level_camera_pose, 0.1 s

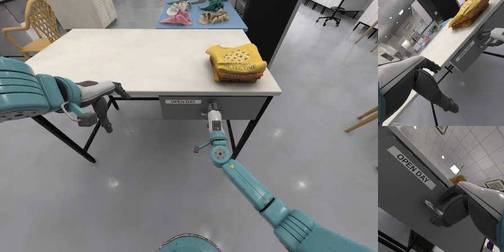R 99 472 444, 1 50 87, 0 -87 50, 48, tips 15 19 124, 21 82 125, 4 82 126. L -207 295 285, 3 99 17, -18 17 -97, 96, tips 15 12 123, 21 -105 124, 4 -106 125. Base. Head 0 52. Camera 1169, 0 79 62, 100 0 0
R525618361501550587500413550048t500500500i500500500m500500500 L448574321503599517482517403096t500500500i500500500m500500500 B500500500 E500500

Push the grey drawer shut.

R525616359501550587500413550050t500499500i500502501m500502501 Lt500500501i500499500
